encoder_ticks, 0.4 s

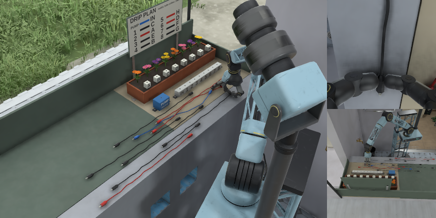R joints 82 49 23 84 -28 47 -32, 356 -742 923, -1 -11 -99, 96 -28 2, 7, tips 0 -17 157, 30 115 165, 0 13 159, -30 105 171. Torso joints 517. Camera -88 957 2276, 36 -67 -65, -88 -47 0
2979,2606,2310,3003,1730,2582,1682,7,0,-17,157,30,115,165,0,13,159,-30,105,171,517

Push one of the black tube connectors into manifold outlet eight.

2936,2524,2235,3109,1716,2420,1863,0,0,-1,148,30,103,173,0,-13,143,-30,94,176,517
